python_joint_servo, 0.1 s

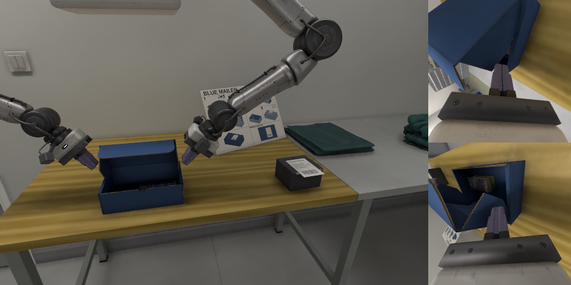R joints 3 54 -90 115 -2 -23 -90, 79 -142 138, 7 61 -79, 7 -79 -61, 0. L joints 24 52 -105 113 25 -20 -101, 117 138 143, -9 -63 -77, 3 77 -63, 0. Torso joints 648. Base. Camera 775 89 480, -90 19 -40, 21 98 -1
right.servo_j([0.058, 0.935, -1.563, 2.001, -0.037, -0.406, -1.568])
right.gripper.move(0.000)
left.servo_j([0.419, 0.906, -1.836, 1.975, 0.437, -0.352, -1.754])
left.gripper.move(0.000)
torso.move(0.648)
base.move(0.000, 0.000, 0.000)

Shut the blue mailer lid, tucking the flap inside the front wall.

right.servo_j([-0.239, 0.943, -1.363, 2.109, -0.372, -0.582, -1.461])
right.gripper.move(0.004)
left.servo_j([0.540, 0.934, -1.887, 2.104, 0.567, -0.486, -1.776])
left.gripper.move(0.005)
torso.move(0.647)
